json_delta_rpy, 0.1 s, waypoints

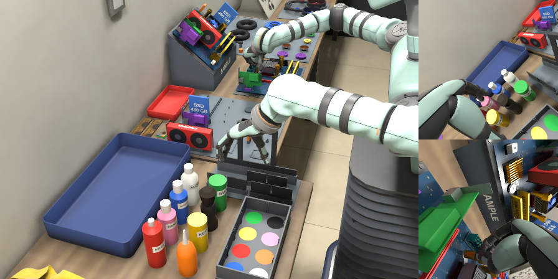R 606 -377 62, -19 -54 -82, 95 -32 -1, 2, tips 19 34 102, 19 45 104, 4 51 105. L 425 408 233, -6 0 -100, -100 -1 6, 81, tips 13 10 103, 18 -89 104, 3 -90 105. Base. Camera 216 1151 841, 30 -76 -58, -94 -34 -4

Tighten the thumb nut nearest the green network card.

{"right": {"position": {"x": -1.3, "y": -3.9, "z": 1.0}, "rotation": {"roll": -0.6, "pitch": -0.2, "yaw": 7.9}, "thumb": {"thumb_x": 0.1, "thumb_y": -1.6, "thumb_z": 0.0}, "index": {"index_x": 0.7, "index_y": 1.0, "index_z": 0.0}, "middle": {"middle_x": 1.2, "middle_y": 0.5, "middle_z": 0.0}}, "left": {"position": {"x": -0.2, "y": -0.4, "z": 0.4}, "rotation": {"roll": -0.2, "pitch": -0.4, "yaw": 0.0}}}
